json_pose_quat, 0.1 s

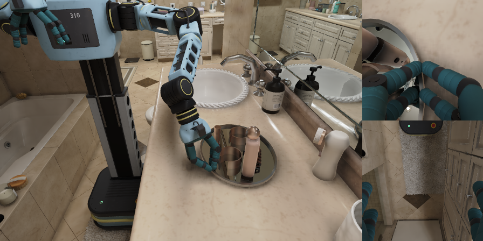R 345 16 1288, 0 0 -100, 0 100 0, 112, tips 19 -66 131, 19 66 131, -19 66 131, -19 -66 131. L 589 493 986, 40 35 -85, 34 -92 -22, 0, tips 19 6 131, 19 -7 131, -19 -14 132, -19 4 130. Camera 1031 430 1420, -84 -1 -54, 1 100 -5
{"right": {"position": [0.345, 0.016, 1.288], "rotation": [0.001, 0.000, 1.000, -0.002], "gripper": 0.112, "thumb": [0.019, -0.066, 0.131], "index": [0.019, 0.066, 0.131], "middle": [-0.019, 0.066, 0.131], "ring": [-0.019, -0.066, 0.131]}, "left": {"position": [0.589, 0.493, 0.986], "rotation": [0.149, -0.950, -0.141, -0.233], "gripper": 0.000, "thumb": [0.019, 0.006, 0.131], "index": [0.019, -0.007, 0.131], "middle": [-0.019, -0.014, 0.132], "ring": [-0.019, 0.004, 0.130]}}

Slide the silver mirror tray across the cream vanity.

{"right": {"rotation": [0.000, 0.000, 1.000, -0.001]}, "left": {"position": [0.613, 0.441, 0.986], "rotation": [0.148, -0.950, -0.142, -0.234], "thumb": [0.019, 0.002, 0.129], "index": [0.019, -0.003, 0.129], "middle": [-0.019, -0.006, 0.129], "ring": [-0.019, 0.001, 0.129]}}
